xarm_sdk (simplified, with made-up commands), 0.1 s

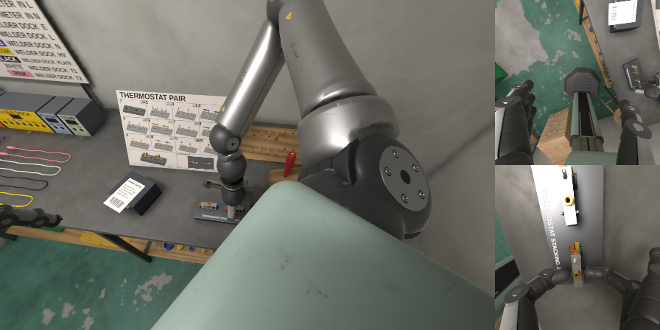R 322 -276 44, 0 2 -100, 49 -87 -2, 19, tips 0 -19 129, 23 102 129, 0 18 131, -23 102 129. L 398 102 402, 0 0 -100, 0 -100 0, 126, tips 0 76 145, 23 -74 147, 0 -74 147, -23 -74 147. Base. Head -52 52. Camera 100 -60 679, 38 -48 -79, -79 -62 0
right.set_servo_cartesian([322.4, -276.1, 44.4, -178.8, -0.5, 29.5])
right.set_gripper_position(129)
right.move_thumb(0.0, -19.3, 128.9)
right.move_index(23.0, 102.0, 129.4)
right.move_middle(0.0, 17.5, 131.1)
right.move_ring(-23.0, 101.9, 129.1)
left.set_servo_cartesian([397.9, 102.4, 402.1, -180.0, 0.2, 0.0])
left.set_gripper_position(850)
left.move_thumb(0.0, 75.7, 144.9)
left.move_index(23.0, -74.0, 146.6)
left.move_middle(0.0, -74.0, 146.6)
left.move_ring(-23.0, -74.0, 146.6)
base.move(0.0, 0.0, 0.0)
head.move(-52.0, 52.1)

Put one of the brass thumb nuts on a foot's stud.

right.set_servo_cartesian([322.7, -275.9, 47.6, -178.9, -0.5, 29.4])
right.move_thumb(0.0, -19.4, 129.0)
right.move_index(23.0, 102.3, 129.1)
right.move_middle(0.0, 17.3, 131.0)
right.move_ring(-23.0, 102.0, 129.0)
left.set_servo_cartesian([398.0, 102.3, 402.1, -180.0, 0.1, 0.0])
base.move(0.2, 0.2, 0.0)
